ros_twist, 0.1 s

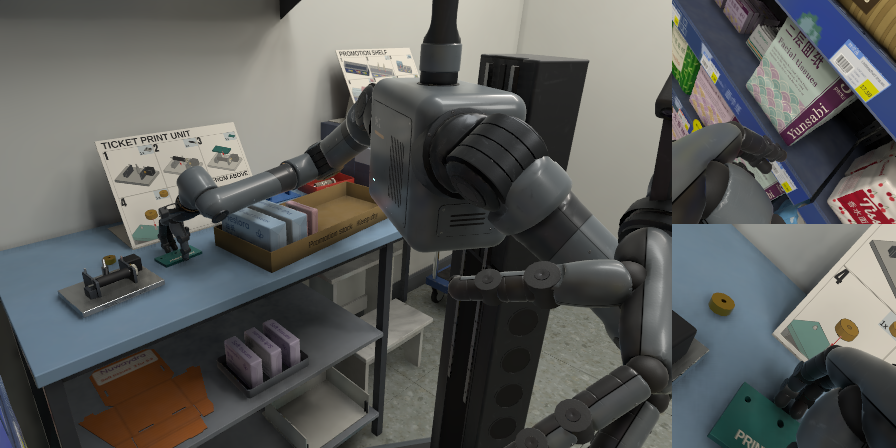R 559 -374 19, -1 -1 -100, 61 -79 0, 50, tips 17 11 124, 26 77 124, 6 78 124, -13 40 66. L 226 536 349, 87 -28 -40, -11 -91 41, 96, tips 17 13 122, 29 -106 123, 6 -107 125, -18 -107 121. Camera 367 745 542, -18 -90 -39, -98 19 0

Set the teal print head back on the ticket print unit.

right_twist: {linear: {x: 0.000, y: 0.000, z: 0.000}, angular: {x: 0.00, y: 0.00, z: 0.00}}
right_gripper: {position: 0.032}
right_thumb: {thumb_x: 0.000, thumb_y: 0.000, thumb_z: 0.000}
right_index: {index_x: -0.001, index_y: -0.018, index_z: 0.001}
right_middle: {middle_x: 0.000, middle_y: -0.015, middle_z: 0.006}
right_ring: {ring_x: 0.000, ring_y: 0.000, ring_z: 0.000}
left_twist: {linear: {x: 0.000, y: 0.000, z: 0.000}, angular: {x: 0.00, y: 0.00, z: 0.00}}
left_gripper: {position: 0.096}
left_thumb: {thumb_x: 0.000, thumb_y: 0.000, thumb_z: 0.000}
left_index: {index_x: 0.000, index_y: 0.000, index_z: 0.000}
left_middle: {middle_x: 0.000, middle_y: 0.000, middle_z: 0.000}
left_ring: {ring_x: 0.000, ring_y: 0.000, ring_z: 0.000}
